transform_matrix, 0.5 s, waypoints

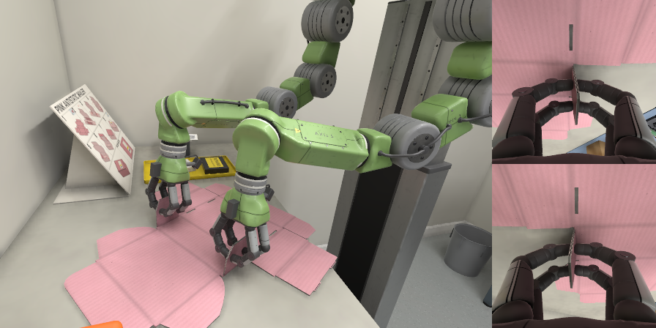R 593 -94 30, 16 8 -98, -41 91 1, 0, tips 18 -8 130, 18 7 130, -18 6 131, -18 -8 131. L 499 116 30, 15 6 -99, -41 91 -1, 0, tips 18 7 130, 18 -7 131, -18 -7 131, -18 8 130. Base. Camera 692 487 410, -44 -81 -39, -89 45 7
right matrix: -0.900 -0.407 0.156 0.593 -0.400 0.914 0.075 -0.094 -0.173 0.005 -0.985 0.030; gripper: 0.000; thumb: 0.018 -0.008 0.130; index: 0.018 0.007 0.130; middle: -0.018 0.006 0.131; ring: -0.018 -0.008 0.131
left matrix: -0.900 -0.407 0.153 0.499 -0.403 0.913 0.062 0.116 -0.166 -0.006 -0.986 0.030; gripper: 0.000; thumb: 0.018 0.007 0.130; index: 0.018 -0.007 0.131; middle: -0.018 -0.007 0.131; ring: -0.018 0.008 0.130
base: 0.000 0.000 0.000

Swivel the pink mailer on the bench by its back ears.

right matrix: -0.933 -0.320 0.165 0.604 -0.314 0.948 0.058 -0.099 -0.175 0.002 -0.985 0.030; thumb: 0.018 -0.002 0.125; index: 0.018 -0.005 0.123; middle: -0.018 -0.007 0.123; ring: -0.018 0.004 0.123
left matrix: -0.934 -0.320 0.160 0.531 -0.316 0.947 0.049 0.122 -0.168 -0.005 -0.986 0.030; thumb: 0.018 0.001 0.125; index: 0.018 0.005 0.122; middle: -0.018 0.006 0.123; ring: -0.018 -0.004 0.123
